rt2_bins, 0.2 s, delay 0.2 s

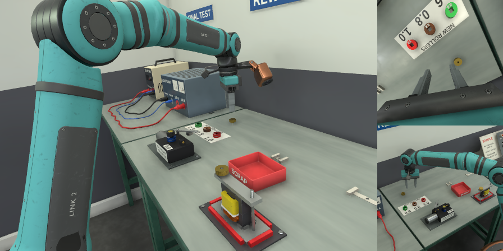R 810 182 86, -1 -1 -100, 61 79 -1, 46. Camera 129 -408 357, 58 74 -34, 75 -65 -12

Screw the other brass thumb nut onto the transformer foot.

0 134 133 117 128 128 129 148
